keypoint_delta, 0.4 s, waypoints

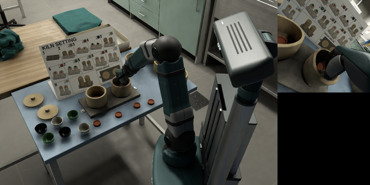R -93 947 1122, 0 100 0, -46 0 89, 18, tips 15 24 124, 15 69 125, 7 45 64. Base. Camera 1006, 0 66 75, 100 0 0

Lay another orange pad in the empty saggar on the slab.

R500504499502500496498500504t499498500i500502500m500500500
